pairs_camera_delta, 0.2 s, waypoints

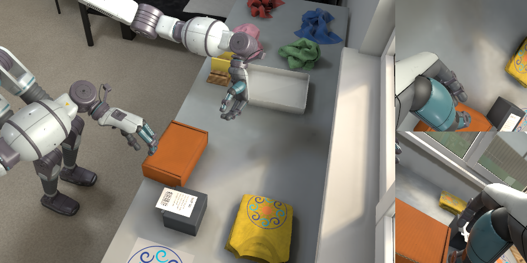R -175 50 1206, 34 74 58, 82 6 -56, 48, tips 22 24 153, 30 92 155, 6 92 154. L 102 -70 1306, -55 74 -37, -37 -62 -69, 20, tips 21 -38 153, 30 -78 155, 6 -78 154. Base. Camera 1830, 0 -66 -75

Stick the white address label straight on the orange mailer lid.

R: position x=-25 y=+29 z=-52 rotation rx=-0.4 ry=+0.9 rz=+0.0 grip=+1 thumb thumb_x=+0 thumb_y=+0 thumb_z=+0 index index_x=+0 index_y=+0 index_z=+0 middle middle_x=+0 middle_y=-1 middle_z=+0 | L: position x=-6 y=-9 z=-2 rotation rx=-3.0 ry=+15.4 rz=+2.8 grip=-1 thumb thumb_x=+0 thumb_y=-1 thumb_z=+0 index index_x=+0 index_y=+0 index_z=-1 middle middle_x=+0 middle_y=+0 middle_z=+0 | base forward=+0 left=+0 turn_left=+0.0
